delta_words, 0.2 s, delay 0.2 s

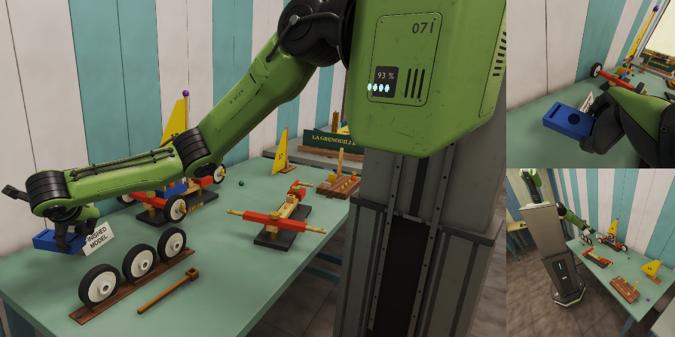R -411 410 686, -30 94 13, 21 -6 98, 38, tips 15 21 124, 24 74 125, 6 74 125, -10 43 56. Base. Camera 493, 1 31 95, 100 -3 0

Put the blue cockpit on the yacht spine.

R right 36 up 31 near 29 tipaway 2 ccw 17 tipleft 1 close 14t502525493i499486497m499487496r500499500 B500500500
